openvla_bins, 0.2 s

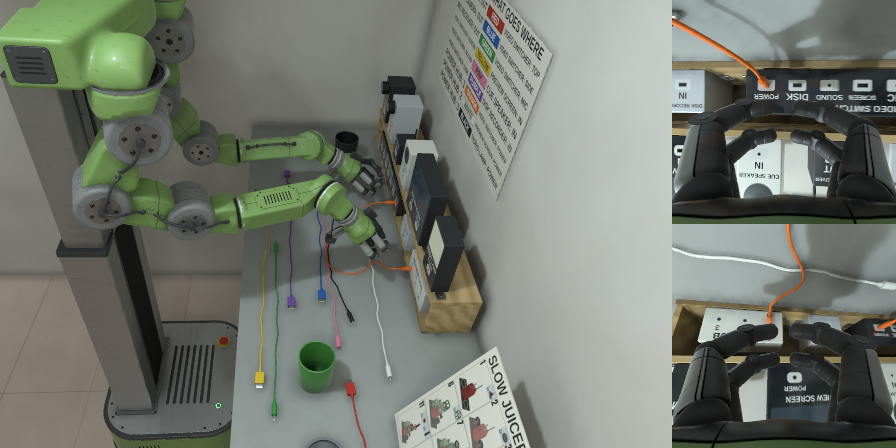R 116 55 1369, 56 49 67, -25 -68 69, 10, tips 18 -13 131, 18 13 131, -18 14 131, -18 -13 131. L 134 -125 1603, 83 41 38, 0 -68 73, 16, tips 18 16 131, 18 -16 131, -18 -16 130, -18 15 130. Base. Camera 1070, 9 -73 -68

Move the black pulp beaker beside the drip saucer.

128 128 128 128 128 128 21 128 128 128 128 128 128 128 128 128 128 128 128 110 99 138 127 123 153 90 128 137 129 128 119 128 128 119 128 128 137 128 128 128 128
